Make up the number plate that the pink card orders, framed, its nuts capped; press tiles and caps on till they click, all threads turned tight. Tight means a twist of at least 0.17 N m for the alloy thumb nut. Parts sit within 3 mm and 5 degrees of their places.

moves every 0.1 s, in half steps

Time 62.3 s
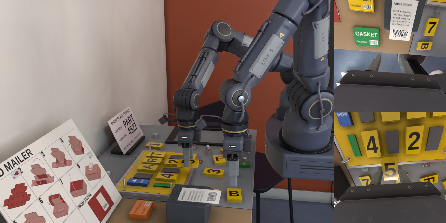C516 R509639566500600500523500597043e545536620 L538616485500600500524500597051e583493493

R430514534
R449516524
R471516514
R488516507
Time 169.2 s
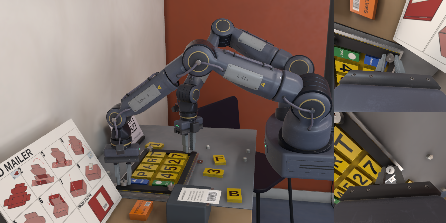C516 R515645609500600500584500555024e554535653 L457645543500600500401500510024e520540530

R502500499500612500500 L501500497500612500500
R502500499500614500500e499484475 L501500497500614500500
R502500499500614500500 L501500497500612500500
R502500499500614500500 L501500497500614500500
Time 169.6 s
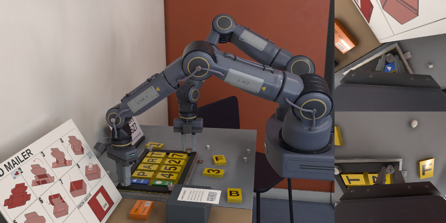C516 R515645608500600500596500473024e554530647 L458645543500600500442500582024e520541524

R502502499500612500500 L501500497500612500500
R504502499500612500500 L499500498500612500500
R504500499500612500500 L500500500500614500500
R504500499500614500500 L500500500500614500500
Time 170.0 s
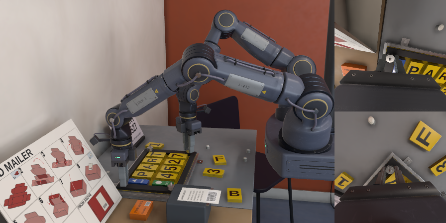C516 R514645609500600500544500410024e554525639 L458645543500600500522500597024e519543519

R504500499500616500500e499488464 L500500500501616502500
R504500499500614500500 L500500500503616501500
R504502499500612500500 L500500500502612499500
R504502499500614500500 L500500500500614500500
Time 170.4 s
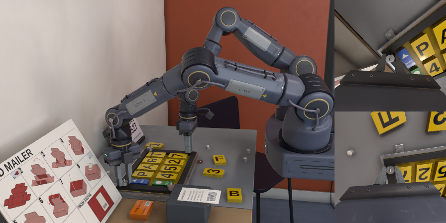C516 R514645609500600500460500408024e554522631 L457645543500600500589500546024e519545514

R504502499500612500500 L502500499500612500500
R504502499499612498500 L502500499500612500500
R504502499499614498500 L502500499500614500500e498522477
R504502499500614500500 L502500499500614500500
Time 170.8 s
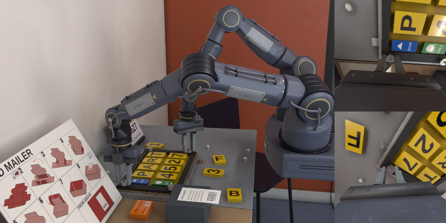C516 R515645609500600499405500469024e555520621 L457645543500600500593500464024e518548510

R503502497500614500500 L502500499500614500500
R503502497500608500500 L502500499500610500500
R503502497500594500500e499504466 L502500499500596500500
R501500497500574500500 L502500499500574500500
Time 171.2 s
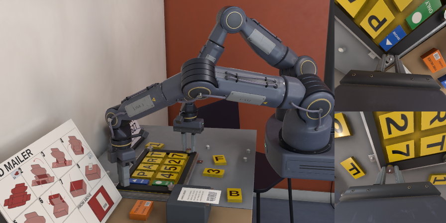C516 R515645609500600500409500542024e556519612 L457645543500600500545500410024e518551507

R501500497500552500500 L502500499500552500500
R501500497500532500500 L502500499500534500500
R501500497500516500500 L502500499500516500500
hold
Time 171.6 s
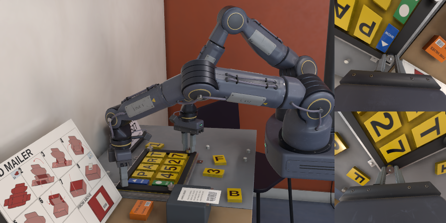C516 R515645609500600500420500561024e556519609 L457645543500600500524500403024e518552506

hold
R501500497500494500510 L502500499500496500510
R501500497500488500508 L502500499500490500508
R501500497500474500500 L502500499500474500500
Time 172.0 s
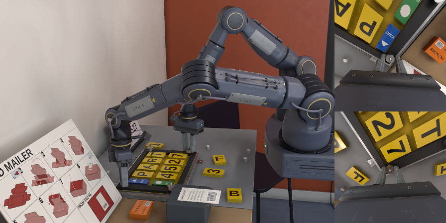C516 R515645609500600500417500556024e556519609 L457645542500600499529499404033e518552506

R501500497500454500500 L503498501500456500500
R502500499500422500500 L503496503500426500500
R503498501500398500500 L503496503500400500500
R503498501499386498500 L503496501500386500500e500494511
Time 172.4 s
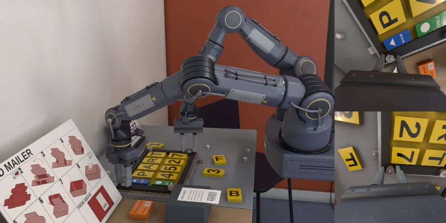C516 R515645608500600500400500508032e556519615 L457645542500600500572500431032e518550508

R503498501499386498500 L502496499500386500500
R503498501498386501500 L503498501500384500500
R503498501498386501500 L501496502500386500500
R503498501500386500500e494514552 L503496501500386500500
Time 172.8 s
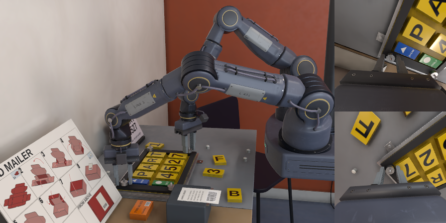C516 R515645608500600500429500430032e555520625 L457645542500600500600500509032e518547511

R503498501500384500500 L503498501500384500500
R503498501500386500500 L503500501500384500500
R502500499500386500500 L503498501500386500500
R503500501500386500500 L502498499500386500500
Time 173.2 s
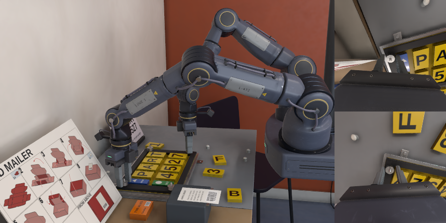C516 R515645608500600500519500402032e554523635 L457645543500600501548499588032e519544516

R503500501500386500500 L503498501500384500500
R503498501500386500500 L503496501500386500500
R503498501500386500500 L502496499500386500500
R502500499500386500500 L502498499500386500500e500498522
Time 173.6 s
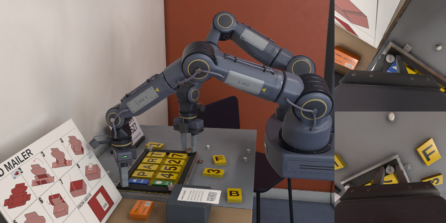C516 R515644609500600500587500451032e554527643 L457644542500600500464500593032e519542521

R502500499500386500500 L503500501500386500500
R502498499500386500500 L503500501500384500500
R503498501500388500500e499530537 L502498499500386500500
R503500501500386500500 L502496499500386500500
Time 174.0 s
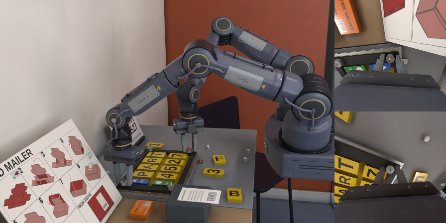C516 R515644608500600500594500534032e554533651 L457645542500600500405500532032e520541527

R503500501500386500500 L503498501500386500500
R502498499498386501500 L502498499500386500500
R502498499498390501500 L502498499500390500500
R502500499500408500500 L503498501500410500500
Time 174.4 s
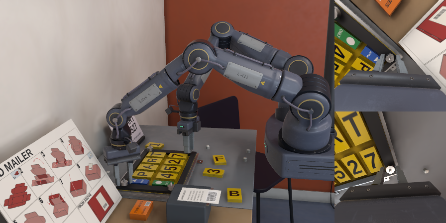C516 R515644608500600500538500592032e554537656 L457645543500600500412500452032e521540533

R502500499500434500468 L503500501500434500468
R500498500500460500500 L502498499500460500500
R502498499500480500500 L502498499500480500500
R502500499 L502498499500496500500
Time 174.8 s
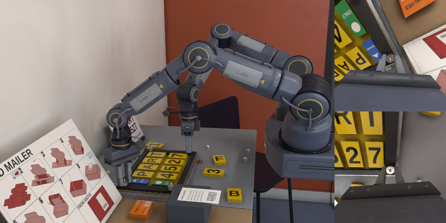C516 R515644609500600500513500599023e554539658 L457645543500600500427500431022e521540536

R502500499500508500500 L502500499500508500500
R502500499500526500500 L502500499500524500500e497504486
R502500499500544500500 L502500499500544500500
R504500499500572500500e498494490 L502500499500574500500
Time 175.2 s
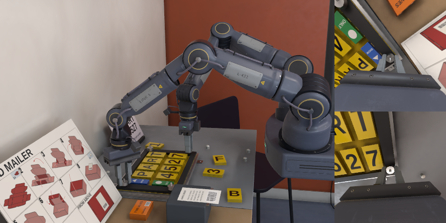C516 R515644609500600500537500593022e554538657 L457645543500600500413500452022e521540534

R504500499500598500500 L502500499500598500500
R504500499500612500500 L502500499500610500500
R504502499500614500500 L502500499500614500500
R504502499500614500500 L502500499500614500500
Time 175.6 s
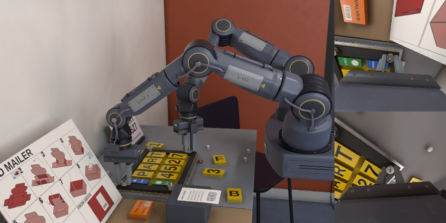C516 R515644609500600500593500537022e554534652 L457645543500600500405500531022e520541529

R504502499500616500500e496482474 L502500499500616500500
R504502499500614500500 L502500499502614499500
R504502499500614500500 L502500499502614499500
R504502499500614500500 L502500499500614500500
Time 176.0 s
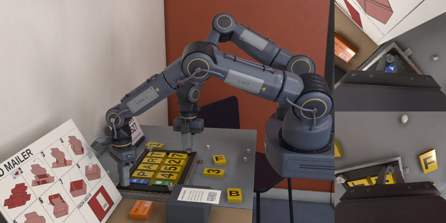C516 R515645609500600500593500463022e554529646 L457645543500600500452500587022e519542523

R504502499500612500500 L502500499500612500500
R504502499500614500500 L502500499500614500500
R504502499500614500500 L502500499500612500500
R504502499499616498500e499490464 L502500499500614500500e495518472
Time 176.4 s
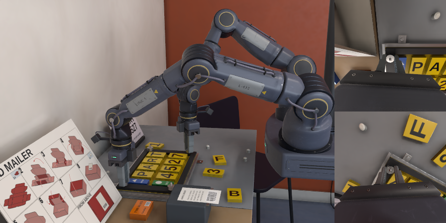C516 R515645609500600500523500403022e554524638 L457645543500600500543500590022e519543518

R504502499499616498500 L502500499500616500500
R504502499500612500500 L502500499502614499500
R504502499500614500500 L502500499502614499500
R504502499500614500500 L502500499500614500500
